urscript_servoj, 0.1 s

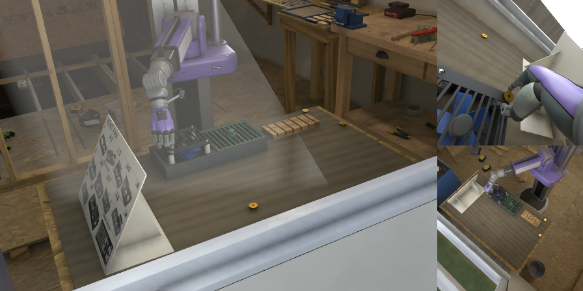R joints 23 85 61 16 -51 -26, 659 -198 121, 0 1 -100, 100 -6 0, 15, tips 15 23 122, 15 73 123, 7 34 80, -9 29 73, -18 31 64. Torso joints 691. Base. Camera 2050 -363 870, -85 20 -48, 27 96 -7
servoj([0.3978, 1.4799, 0.061, 0.2714, -0.8815, -0.4487])
rq_move(213)
set_thumb([0.015, 0.023, 0.122])
set_index([0.015, 0.073, 0.123])
set_middle([0.007, 0.034, 0.080])
set_ring([-0.009, 0.029, 0.073])
set_little([-0.018, 0.031, 0.064])
set_torso([0.691])
set_base([0.000, 0.000, 0.0000])

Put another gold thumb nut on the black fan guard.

servoj([0.3925, 1.5101, 0.062, 0.2613, -0.9092, -0.4319])
rq_move(212)
set_index([0.015, 0.071, 0.123])
set_middle([0.007, 0.035, 0.083])
set_ring([-0.009, 0.031, 0.077])
set_little([-0.018, 0.032, 0.069])
set_base([0.000, 0.000, -0.0003])
